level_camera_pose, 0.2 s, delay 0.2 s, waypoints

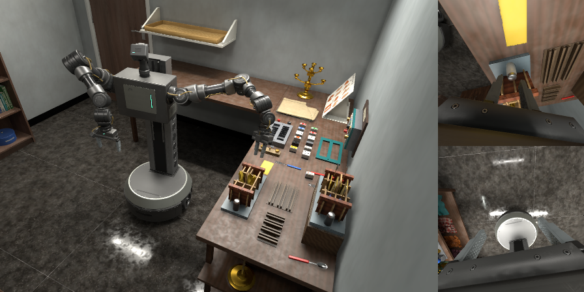R -568 970 1281, 0 100 0, -96 0 27, 110. L 276 926 1223, -12 93 -34, 65 -18 -73, 34. Base. Camera 1063, 3 58 81, 100 -6 0
R358743570500600500404500527110 L569731556488593466565482427034 B500500500

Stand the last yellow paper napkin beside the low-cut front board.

L585748572474584453584495446034
